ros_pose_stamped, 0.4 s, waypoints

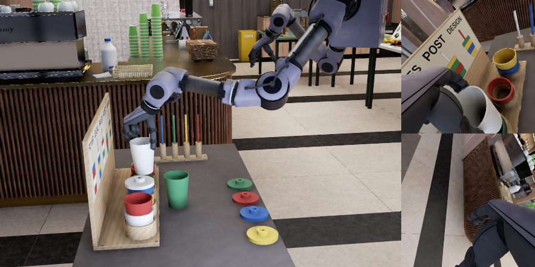R 420 -299 335, -12 -28 -95, 99 -8 -10, 96, tips 15 -12 123, 26 105 124, 5 106 125, -16 106 122, -40 102 103. L 564 528 199, 0 -1 -100, -98 18 0, 71, tips 15 -4 124, 24 -89 125, 5 -89 125, -12 -42 56, -28 -40 51. Base. Camera -201 1726 670, 40 -86 -30, -91 -42 -2
right_pose: {position: {x: 0.4204, y: -0.2995, z: 0.3349}, orientation: {x: 0.722, y: 0.674, z: -0.144, w: 0.063}}
right_gripper: {position: 0.0960}
right_thumb: {thumb_x: 0.0150, thumb_y: -0.0120, thumb_z: 0.1231}
right_index: {index_x: 0.0259, index_y: 0.1054, index_z: 0.1244}
right_middle: {middle_x: 0.0050, middle_y: 0.1063, middle_z: 0.1253}
right_ring: {ring_x: -0.0161, ring_y: 0.1062, ring_z: 0.1217}
right_little: {little_x: -0.0397, little_y: 0.1020, little_z: 0.1032}
left_pose: {position: {x: 0.5643, y: 0.5281, z: 0.1991}, orientation: {x: 0.640, y: -0.768, z: 0.001, w: 0.002}}
left_gripper: {position: 0.0706}
left_thumb: {thumb_x: 0.0149, thumb_y: -0.0035, thumb_z: 0.1243}
left_index: {index_x: 0.0244, index_y: -0.0893, index_z: 0.1252}
left_middle: {middle_x: 0.0050, middle_y: -0.0890, middle_z: 0.1253}
left_ring: {ring_x: -0.0117, ring_y: -0.0424, ring_z: 0.0561}
left_little: {little_x: -0.0277, little_y: -0.0401, little_z: 0.0511}
base: {forward: 0.0000, left: 0.0000, turn_left: 0.000}

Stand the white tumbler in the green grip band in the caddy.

right_pose: {position: {x: 0.4206, y: -0.2994, z: 0.3351}, orientation: {x: 0.722, y: 0.674, z: -0.145, w: 0.063}}
left_pose: {position: {x: 0.5656, y: 0.5426, z: 0.1935}, orientation: {x: 0.640, y: -0.768, z: 0.000, w: 0.001}}
left_gripper: {position: 0.0558}
left_thumb: {thumb_x: 0.0155, thumb_y: -0.0153, thumb_z: 0.1244}
left_index: {index_x: 0.0234, index_y: -0.0830, index_z: 0.1254}
left_middle: {middle_x: 0.0050, middle_y: -0.0828, middle_z: 0.1249}
left_ring: {ring_x: -0.0116, ring_y: -0.0427, ring_z: 0.0557}
left_little: {little_x: -0.0276, little_y: -0.0405, little_z: 0.0507}
